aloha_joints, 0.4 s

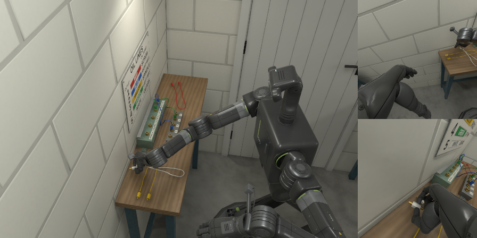R joints 71 -6 -57 52 8 -105 126, 647 -41 45, 39 8 -92, 17 -99 -1, 2, tips 18 34 106, 19 58 107, 6 45 62, -10 43 55, -22 42 50. L joints 99 99 -65 115 107 -77 26, 348 403 256, 0 -35 -94, -100 0 0, 96, tips 15 12 123, 21 -106 124, 4 -106 125, -13 -107 122, -28 -104 102. Torso joints 283. Base. Camera 522 955 1296, -6 -73 -69, -100 8 0
[1.730, 1.733, -1.131, 2.013, 1.872, -1.352, 0.461, 1.00, 0.015, 0.012, 0.123, 0.021, -0.106, 0.124, 0.004, -0.106, 0.125, -0.013, -0.107, 0.122, -0.028, -0.104, 0.102, 1.240, -0.110, -1.000, 0.915, 0.135, -1.839, 2.201, 0.02, 0.018, 0.034, 0.106, 0.019, 0.058, 0.107, 0.006, 0.045, 0.062, -0.010, 0.043, 0.055, -0.022, 0.042, 0.050, 0.283, 0.000, 0.000, 0.000]

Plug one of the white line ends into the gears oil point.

[1.730, 1.733, -1.130, 2.013, 1.872, -1.353, 0.462, 1.00, 0.015, 0.012, 0.123, 0.021, -0.106, 0.124, 0.004, -0.106, 0.125, -0.013, -0.107, 0.122, -0.028, -0.104, 0.102, 1.314, 0.099, -1.214, 1.250, 0.164, -1.907, 1.894, 0.00, 0.020, 0.043, 0.101, 0.020, 0.051, 0.103, 0.006, 0.045, 0.062, -0.010, 0.043, 0.055, -0.022, 0.041, 0.051, 0.283, 0.000, 0.000, 0.000]
